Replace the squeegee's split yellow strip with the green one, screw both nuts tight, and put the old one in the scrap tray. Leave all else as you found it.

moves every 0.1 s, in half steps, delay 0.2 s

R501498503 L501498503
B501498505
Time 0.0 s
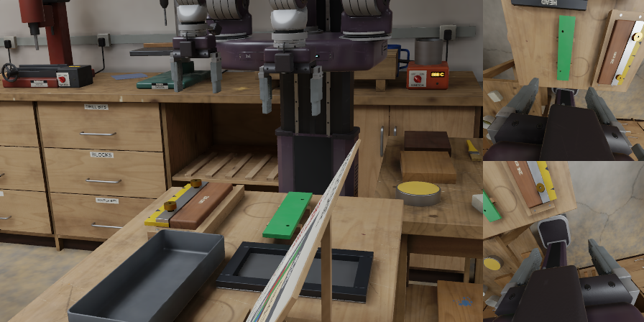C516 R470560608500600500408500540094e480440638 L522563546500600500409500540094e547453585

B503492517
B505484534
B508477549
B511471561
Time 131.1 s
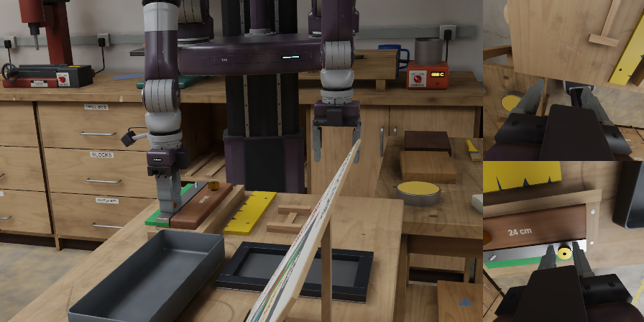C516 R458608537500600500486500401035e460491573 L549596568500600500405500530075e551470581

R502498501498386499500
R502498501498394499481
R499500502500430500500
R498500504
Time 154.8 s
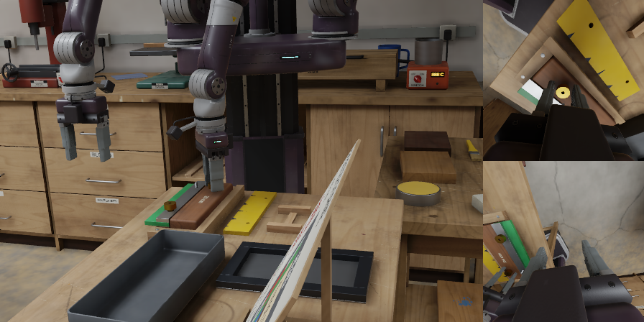C516 R414584554500600500404500528070e433470590 L479608567500600500533500406035e504490592

hold
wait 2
L498474504
L493454506
L477448516
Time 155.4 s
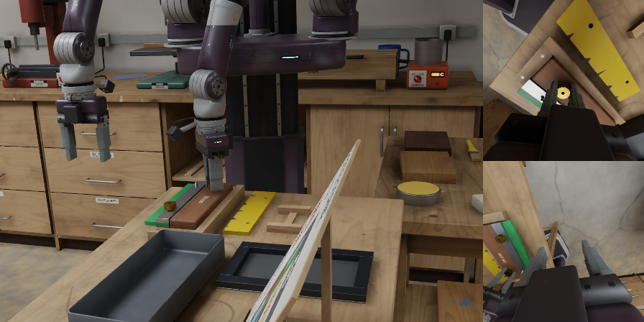C516 R414584554500600500404500528070e433470590 L479608567500600500533500406024e504491592

L459454528
L454468530
L458482525
L477494516
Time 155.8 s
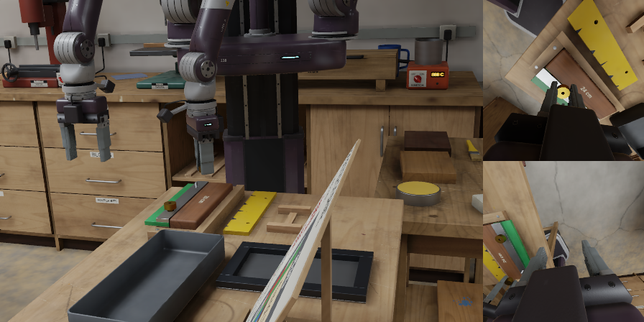C516 R414584554500600500404500528070e433470590 L473598571500600499533499406024e503483596

L492496508
hold
hold
hold
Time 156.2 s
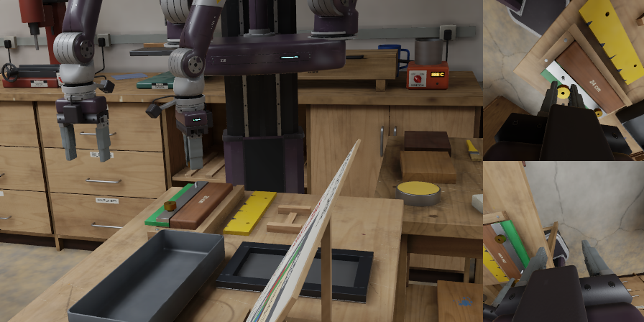C516 R414584554500600500404500528070e433470589 L468597573500600500533500406024e500483599

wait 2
L502500501500498500500
L504506502500492500500
L505508502500490500500
L505510504500490500500
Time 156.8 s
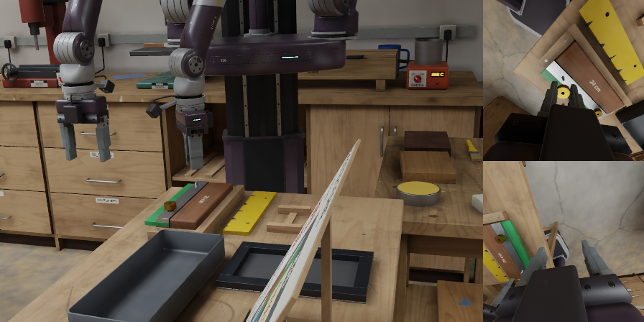C516 R414584554500600500404500528070e433470589 L468597573500600500533500406024e500483599

L503510503500492500500
L503510503
L502508501
L502508501499500502500
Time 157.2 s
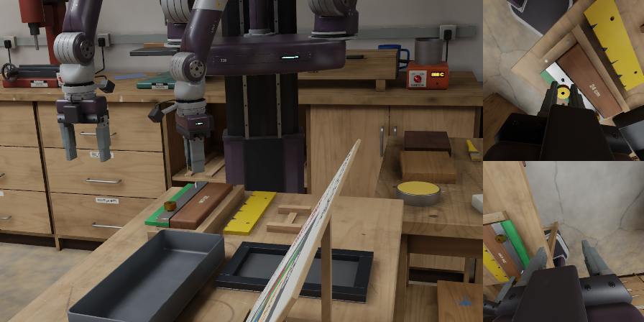C516 R414584554500600500404500528070e433470590 L469600573500600500540500408024e500485598

L502508501
L503508503
L503508503
L501510503
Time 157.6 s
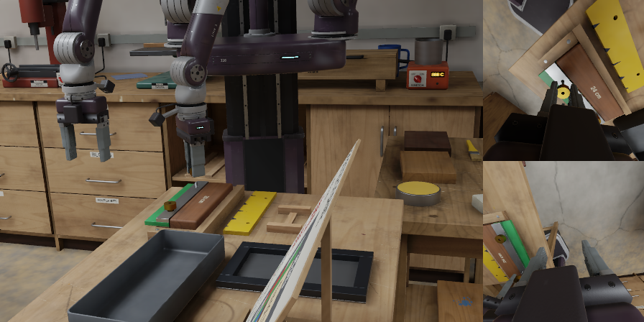C516 R414584554500600500404500528070e433470590 L469602573500600500540500408024e500487598

L502510501
L502508501
L504508502
L501510503
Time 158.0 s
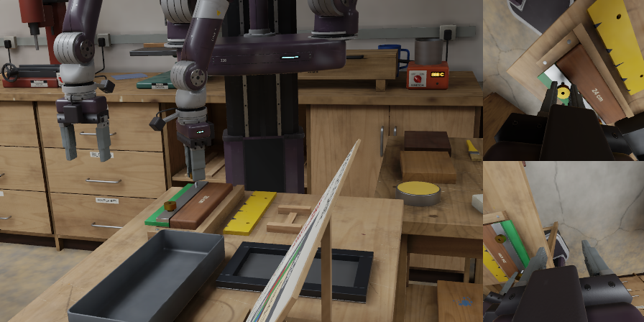C516 R414584554500600500404500528070e433470590 L469604573500600500540500408024e499489598

L501510503
L502508501
L502506501
hold
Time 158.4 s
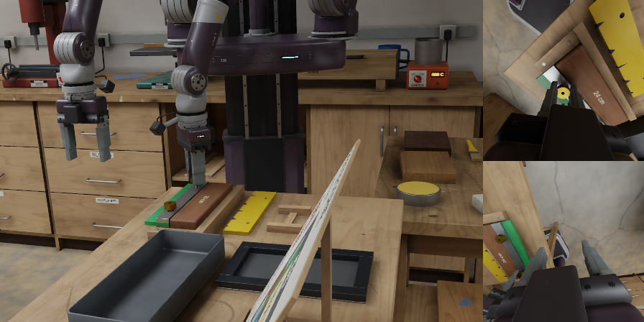C516 R414584554500600500404500528070e433470590 L469607574500600500540500408024e499491597

hold
hold
L502500501500516500500
L502500501500538500500
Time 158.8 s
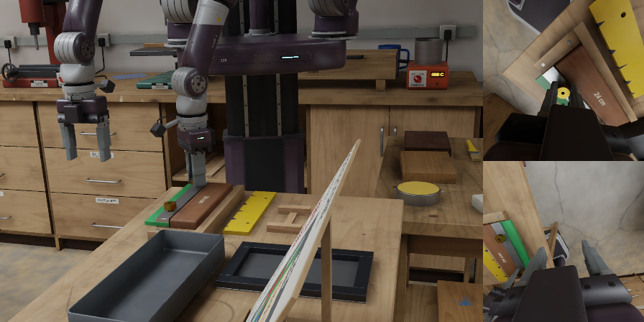C516 R414584554500600500404500528070e433470589 L469607573500600500540500408024e499492597

L501500503500568500500
L501500503500596500500
L501500503502608501500
L501500503502610501500
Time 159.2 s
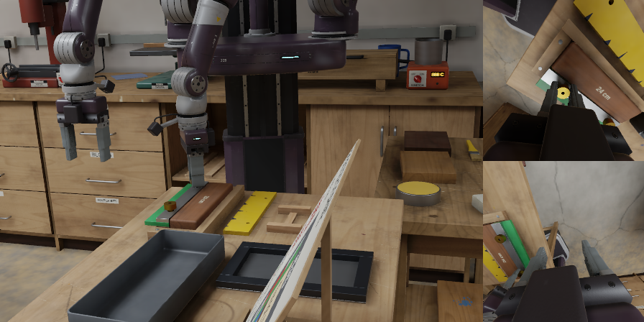C516 R414584554500600500404500528070e433470589 L469607573500600500515500401024e499492597

L503500503500612500500
L502500505500612500500
L502500505502612501500
L502500505502612501500
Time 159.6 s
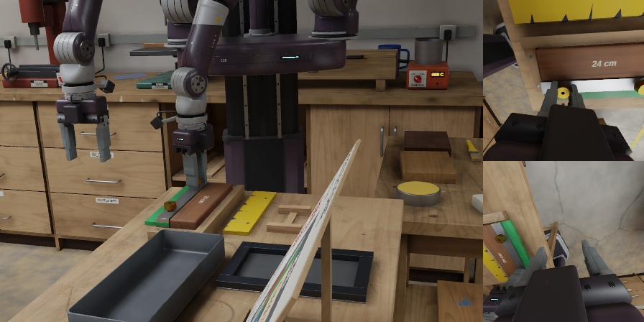C516 R414584554500600500404500528070e433470590 L469607573500600500440500420024e499492597

R503496503 L504500506502612501500
L504500506500612500500
L504500506500612500500
L506500507502610501500
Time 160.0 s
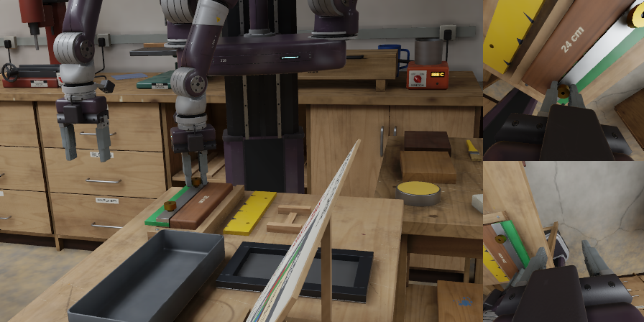C516 R414584554500600500404500528070e433470590 L468608573500600500401500488024e499492597

L507500505503612499500
L507500505501612498500
L507500505500612500500
L507500505500612500500
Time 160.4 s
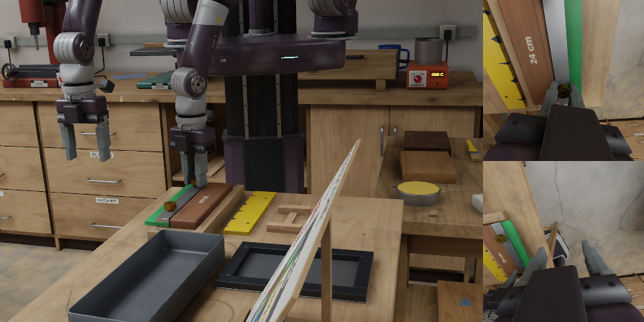C516 R413584554500600500404500528070e433470590 L468608573499600500423500563024e499492597

L509500504501612498500
L507500503501612498500
L507500503500612500500
L507500503500612500500
